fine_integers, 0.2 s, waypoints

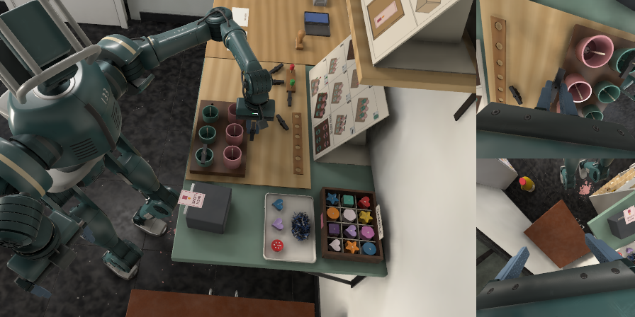R 356 -322 317, 0 0 -100, 0 100 0, 110. L 457 290 112, 0 1 -100, -90 -44 0, 16. Base. Camera 719 -362 1031, -23 49 -84, 88 48 4
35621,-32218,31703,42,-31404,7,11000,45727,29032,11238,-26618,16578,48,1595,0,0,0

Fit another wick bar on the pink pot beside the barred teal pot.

35640,-32238,31657,41,-31409,4,11000,44796,25086,13976,-26835,16227,42,1001,-13,17,1
